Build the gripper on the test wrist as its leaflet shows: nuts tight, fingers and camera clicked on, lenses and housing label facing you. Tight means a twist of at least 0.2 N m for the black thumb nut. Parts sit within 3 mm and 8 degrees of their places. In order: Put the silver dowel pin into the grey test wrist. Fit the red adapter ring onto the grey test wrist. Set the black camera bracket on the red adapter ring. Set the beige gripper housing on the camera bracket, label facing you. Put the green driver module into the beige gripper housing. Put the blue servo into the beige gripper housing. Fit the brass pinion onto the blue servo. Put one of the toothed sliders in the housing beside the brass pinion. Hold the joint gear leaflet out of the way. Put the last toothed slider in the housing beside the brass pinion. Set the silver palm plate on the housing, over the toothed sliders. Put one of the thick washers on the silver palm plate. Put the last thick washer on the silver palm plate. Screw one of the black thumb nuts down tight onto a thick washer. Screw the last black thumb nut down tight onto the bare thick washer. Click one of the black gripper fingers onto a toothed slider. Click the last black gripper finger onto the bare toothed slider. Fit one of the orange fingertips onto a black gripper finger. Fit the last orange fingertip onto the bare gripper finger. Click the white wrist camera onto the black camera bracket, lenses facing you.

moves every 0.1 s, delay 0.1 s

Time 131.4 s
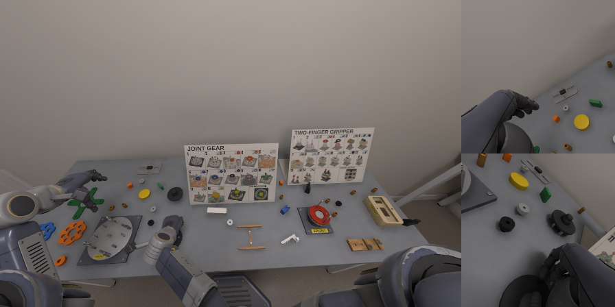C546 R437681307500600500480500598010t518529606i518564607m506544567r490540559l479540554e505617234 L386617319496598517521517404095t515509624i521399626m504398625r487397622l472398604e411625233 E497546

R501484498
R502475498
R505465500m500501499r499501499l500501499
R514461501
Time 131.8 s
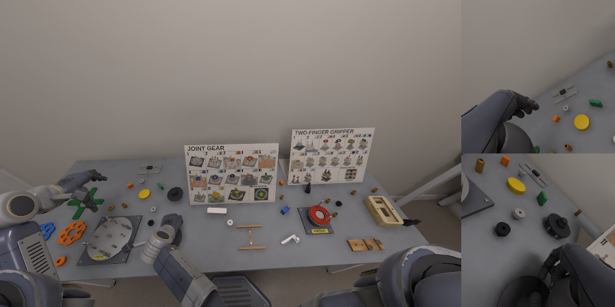C546 R438675306500600500481500598010t518529607i518563607m506544564r491541557l479541552e505616231 L386617318496598517521517404095t515509624i521399626m504398625r487397622l472398604e411624233 E497546

R527463503
R539471504499501500500t500506496i501494498r500501499e516509491
R547482505499502500500e522514495
R551490506499502499500e525515496
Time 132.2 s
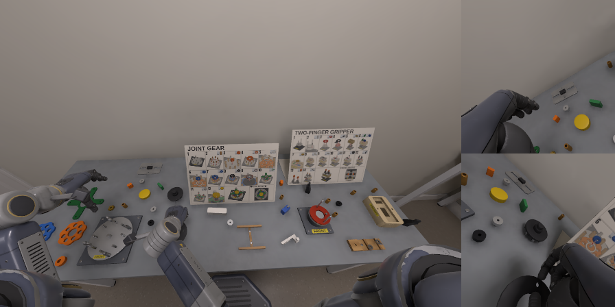C546 R448659308500600500481500598010t518529607i518563607m506545563r490542556l478542551e509618226 L386617318496598517521517404095t515509624i521399626m504398625r487397622l472398604e411625233 E497546

R552493506498501499500e526515498
R551494505498501499500e527514500
R551494505499502499500e528514502
R551494506499502500500e530513505
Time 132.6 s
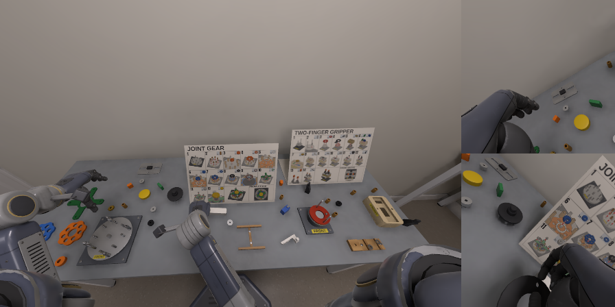C546 R470656310500600498483502599010t518529607i518563607m506545563r490542556l478542551e521625225 L386617318496598517521517404095t515509624i521399626m504398625r487397622l472398604e411625233 E497546

R552494506498501500500e531512507
R552494505498501499500e534511509
R551494505499502499500e537510511
R550493506499502500500e528506505
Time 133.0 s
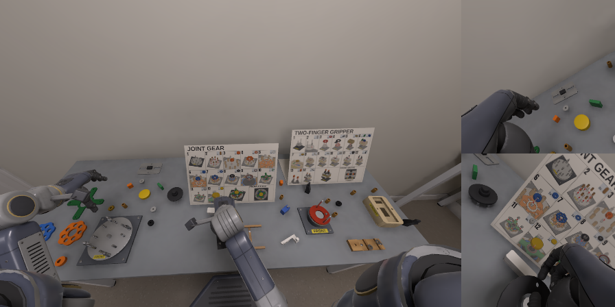C546 R493653313501600496485504599010t518529607i518563607m506545563r490542556l478542551e536631228 L386617318496598517521517404095t515509624i521399626m504398625r487397622l472398604e411625233 E497546

R549493505e507500493
R550494504498501499500e493497488
R551494505498502499500
R552493506
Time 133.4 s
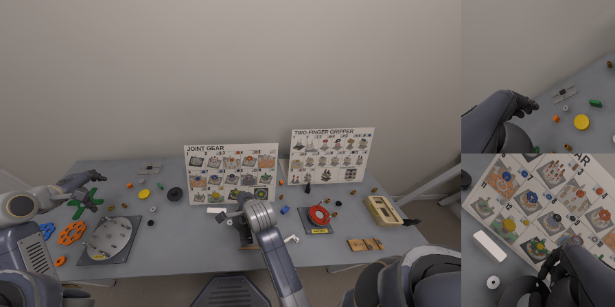C546 R514650315501600495487505599010t518529607i518563607m506545563r490542556l478542551e541631226 L386617318496598517521517404095t515509624i521399626m504398625r487397622l472398604e410625233 E497546

R552494506499502499500
R552494505499502499500
R552493505499502500500
R552493505499502500500
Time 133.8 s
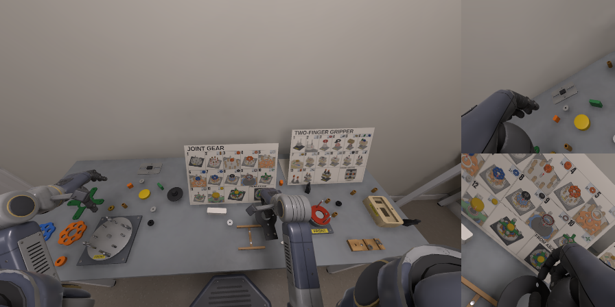C546 R537648318501600493490507599010t518529607i518563607m506545563r490542556l478542551e540632228 L386617318496598517521517404095t515509624i521399626m504398625r487397622l472398604e411625233 E497546

R551493506
R551494506498501499500
R551494505498502500500
R551493505499502500500
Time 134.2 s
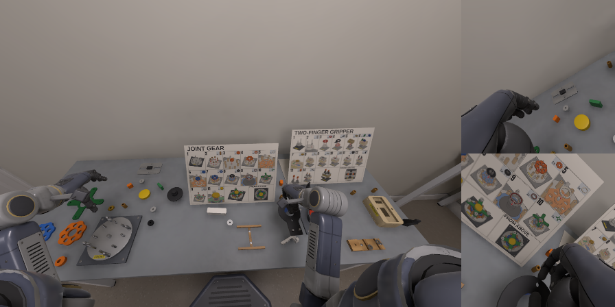C546 R559645321501600492492509599010t518529607i518563607m506545563r490542556l478542551e548634238 L386617318496598517521517404095t515509624i521399626m504398625r487397622l472398604e411625233 E497546

R551493505499502500500
R551494505e536497517
R549494505499501500500t499506495i501494498r500501500e536495515
R543496504499502499500e529494512
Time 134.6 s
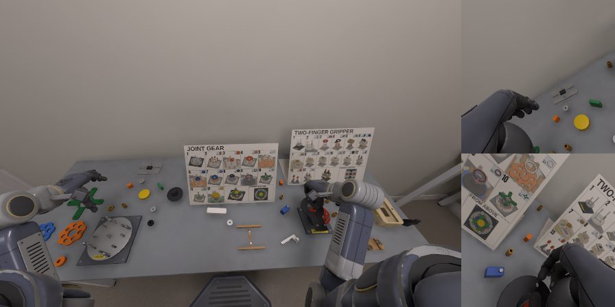C546 R582642323501600490494510599010t518529607i518563607m506545563r490542556l478542551e562633246 L386617318496598517521517404095t515509624i521399626m504398625r487397622l472398604e410625232 E497546

R531502503
R519507502
R509509501
R502508499
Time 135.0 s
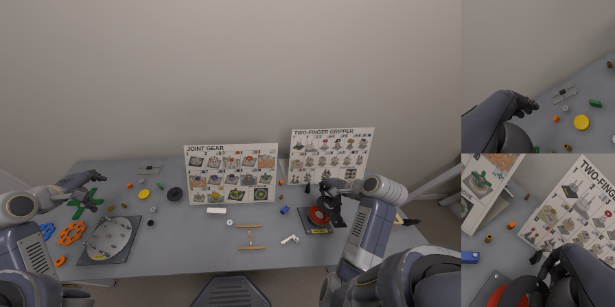C546 R596643325501599489496511599010t517530606i518564608m506545563r490543556l478542551e570632249 L386617318496598517521517404095t515509624i521399626m504398625r487397622l472398604e410624232 E497546

hold
R500501499
hold
hold
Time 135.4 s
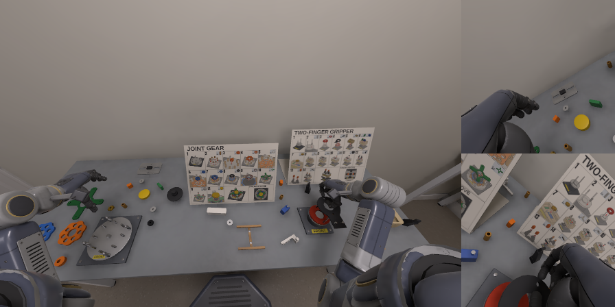C546 R597645325501599489496511599010t517530606i518564608m506545563r490543556l478542551e569632249 L386617318496598517521517404095t515509624i521399626m504398625r487397622l472398604e410624233 E497546

R500499499
hold
R499498499
hold
hold
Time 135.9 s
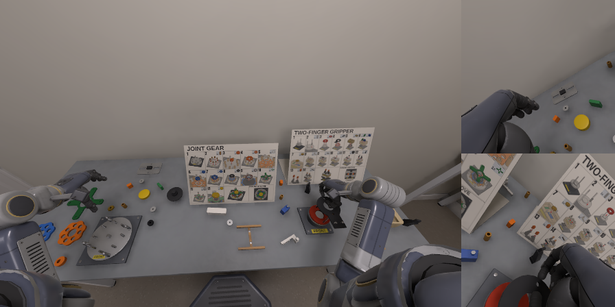C546 R596645325501599489496511599010t517530606i518564608m506545563r490543556l478542551e569632249 L386617318496598517521517404095t515509624i521399626m504398625r487397622l472398604e410624233 E497546

hold
R500501499501500501500
R500502499502501501500
R500502498
R500502498502501500500
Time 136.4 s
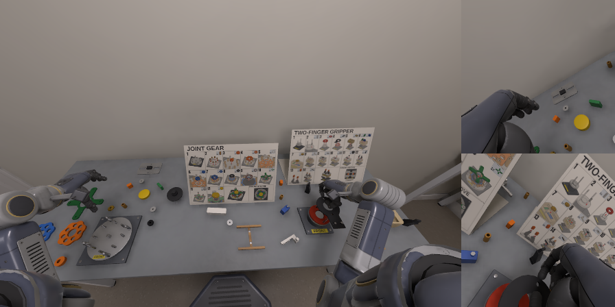C546 R596646325500600491497509600010t517530606i518564608m506545563r490543556l478542551e568632248 L386617318496598517521517404095t515509624i521399626m504398625r487397622l472398604e410624232 E497546

R501503499
R501504499
R500504499
R500504499
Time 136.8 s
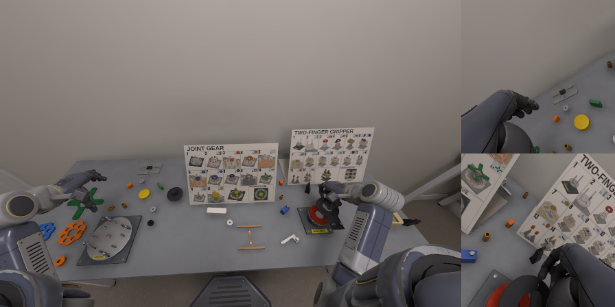C546 R596647325500600492497508600010t517530606i518564608m506545563r490543556l478542551e566633247 L386617318496598517521517404095t515509624i521399626m504398625r487397622l472398604e410624233 E497546

hold
hold
hold
R500507499
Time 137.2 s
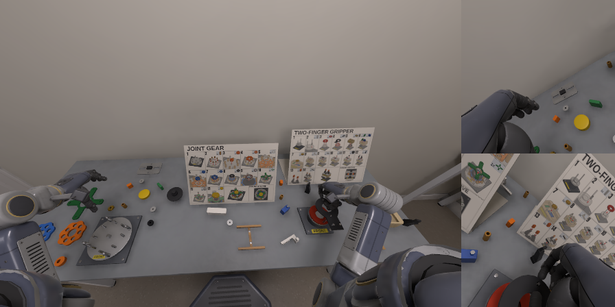C546 R596648325500600492497508600010t517530606i518564608m506545563r490543556l478542551e565633247 L386617318496598517521517404095t515509624i521399626m504398625r487397622l472398604e410624233 E497546

R500516499
R500520499
R500521499t499505497
R500520499
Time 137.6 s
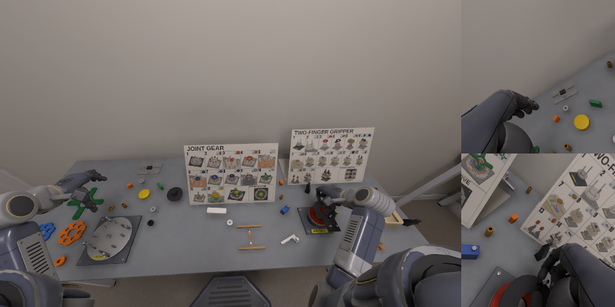C546 R596655325500600492497508600010t517530606i518564608m506545563r490543556l478542551e562633246 L386617318496598517521517404095t515509624i521399626m504398625r487397622l472398604e410624233 E497546

R500518499
R500513499
R501509499
R501504499
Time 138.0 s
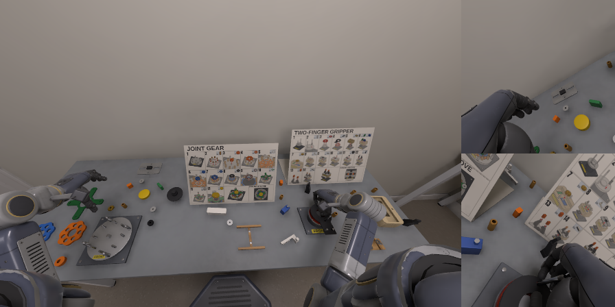C546 R596663325500600492497508600010t517530606i518564608m506545563r490543556l478542551e558634244 L386617318496598517521517404095t515509624i521399626m504398625r487397622l472398604e410624233 E497546

hold
R500499499
hold
Rt499503498i501494497
Rt500501499i500498499
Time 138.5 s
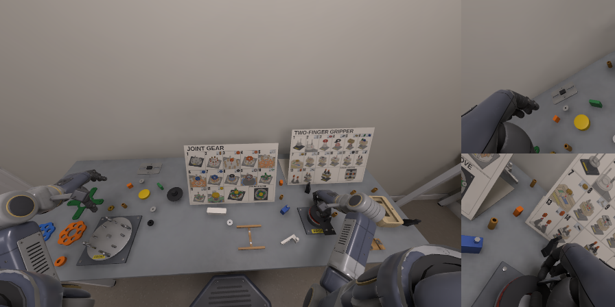C546 R596663325500600492497508600010t517530606i518564608m506545563r490543556l478542551e558634244 L386617318496598517521517404095t515509624i521399626m504398625r487397622l472398604e410624233 E497546

Rt500499500i500501500
Rt500498500i500503501
Rt500496501i500504500
Rt500495500i500505500m500499502r500499502l500499501
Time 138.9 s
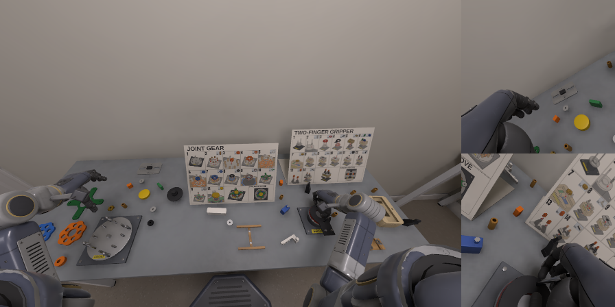C546 R596663325500600492497508600012t517528606i518566608m506545563r490543556l478542551e558634244 L386617318496598517521517404095t515509624i521399626m504398625r487397622l472398604e410624233 E497546

Rm500499506r500497503l501498503
Rm500498507r500499503l501498506
Ri499500500m500499507r500499506l500500504
Rm500500505l500499503
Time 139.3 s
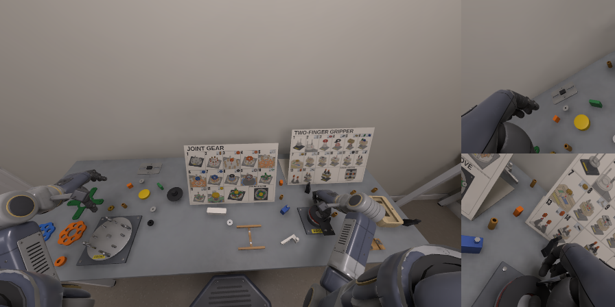C546 R596663325500600492497508600017t517524606i518570608m506543569r490541559l479540555e558634244 L386617318496598517521517404095t515509624i521399626m504398625r487397622l472398604e410624233 E497546

Rm500501504l500500502
Rr500500502
Rr500500502l500500502
R500499499r500500502
R500493499
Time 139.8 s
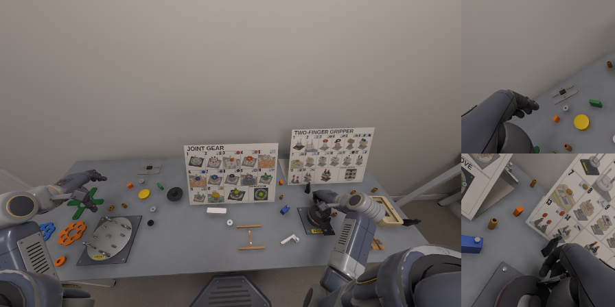C546 R596663325500600492497508600018t517524606i517569608m506544574r490541564l478540558e558634244 L386617318496598517521517404095t515509624i521399626m504398625r487397622l472398604e410624233 E497546

R500484499
R501474499
R502467500
R510465500501506500500l501499501
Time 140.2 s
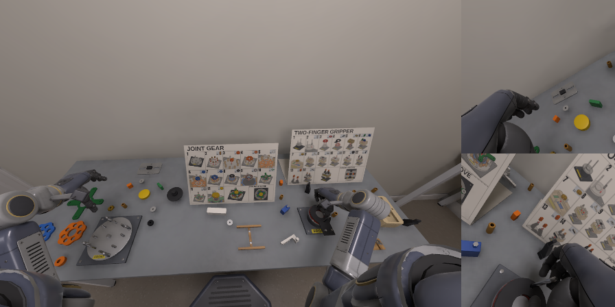C546 R596657325500600492498508600018t517524606i517569608m506544574r490541566l478540559e560634245 L386617318496598517521517404095t515509624i521399626m504398625r487397622l472398604e410624233 E497546

R521468499501513501500
R534476499501519501500
R543483499501524500500e522493507
R544487500501525500500
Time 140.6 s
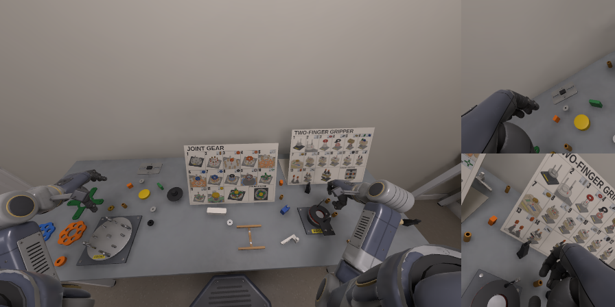C546 R605643325499600494515506599018t517524606i517569608m506544574r490541566l479539560e569632249 L386617318496598517521517404095t515509624i521399626m504398625r487397622l472398604e410624233 E497546

R539489500501523499500
R529491499501518499500
R519494499500512499500
R509497499
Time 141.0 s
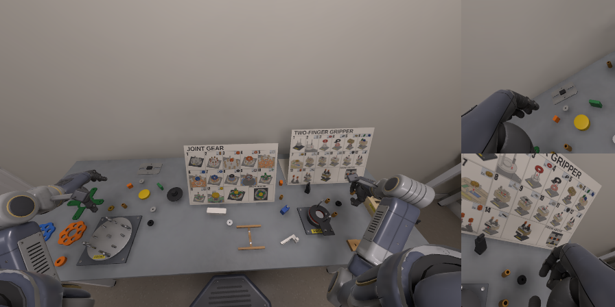C546 R622639325497600496547505588018t517524606i517569608m506544574r490541566l479539560e576629252 L386617318496598517521517404095t515509624i521399626m504398625r487397622l472398604e410625232 E497546

R503498499500501500500
hold
hold
hold
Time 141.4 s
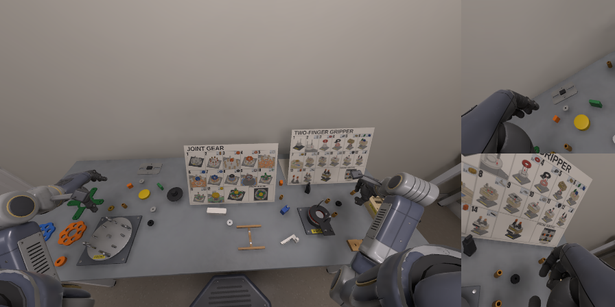C546 R624638325497600496552505586018t517524606i517569608m506544574r490541566l479539560e578629253 L386617318496598517521517404095t515509624i521399626m504398625r487397622l472398604e410625232 E497546

hold
Rt500500501i500501502m500500501
Rt501495509i499508510m499501512r500500503l500500501
Rt501482517i501522517m498509532r499501526l501497512
Rt501471516i503529514m498537547r496526551l499509537
Rt498470508i504523506m498559538r496552552l495542546
Rt498482501i504511500m500553519r498563529l492566529
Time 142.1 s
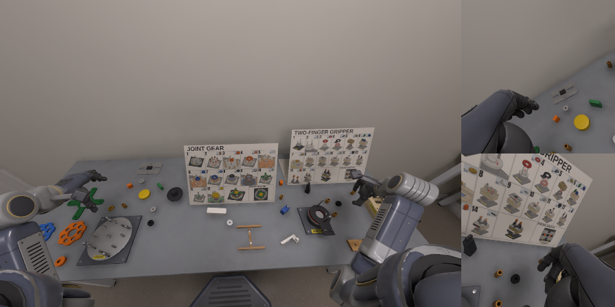C546 R624638325497600496551505586050t518507623i517592625m504553607r489542593l480536575e577629253 L386617318496598517521517404095t515509624i521399626m504398625r487397622l472398604e410625232 E497546

Rt498491498i502506498m501526502l494551509
Rt499497499i501504499m500510499r501521498l498527494
Rl500510495
R504501499501503500500t499500500i501500500m500503500r500502499l500506497
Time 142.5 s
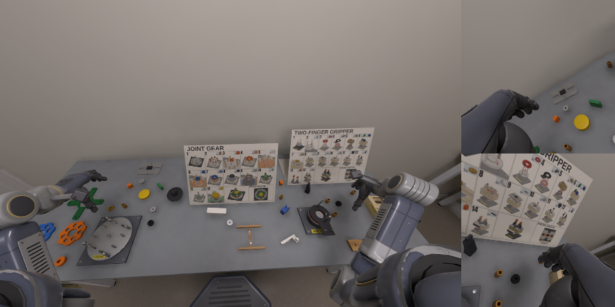C546 R624638325497600496551505586096t516488623i521605624m504603625r487604622l472598606e577629253 L386617318496598517521517404095t515509624i521399626m504398625r487397622l472398604e410625232 E497546

R512504499501508499500i500499500
R523509499500513499500t500501500
R534512500500519500500
R540514500501524499500
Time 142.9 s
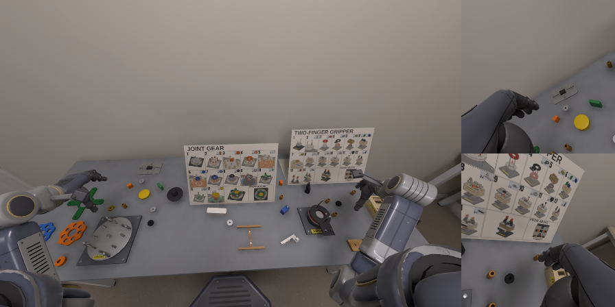C546 R630640326497600496561504579096t515488623i521605624m504606625r487606621l472604602e578629253 L386617318496598517521517404095t515509624i521399626m504398625r487397622l472398604e411625233 E497546

R543515500501526498500
R544516499501526499500e515492509
R545515499501527499500
R546515499501527498500
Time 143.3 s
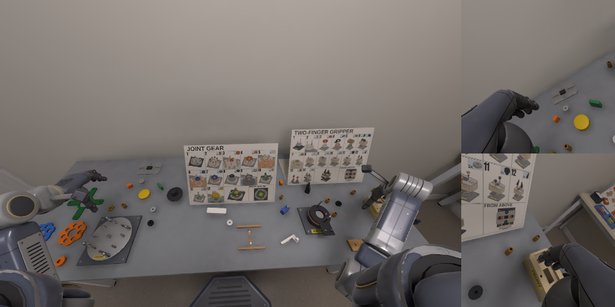C546 R648647326497600498586504551096t515489623i521605624m504606625r487606621l472604602e583626257 L386617318496598517521517404095t515509624i521399626m504398625r487397622l472398604e410625232 E497546

R545515500501527497500
R542516500500525498500
R537517500500522498500
R527517500500517498500
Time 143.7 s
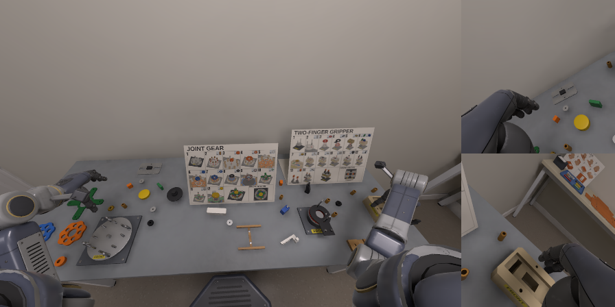C546 R668654326498600500599502513096t515489623i521605624m504606625r487606621l472604602e591619265 L386617318496598517521517404095t515509624i521399626m504398625r487397622l472398604e410625232 E497546

R514517499501509499500
R505512499501503499500
R501505498500501499500
hold
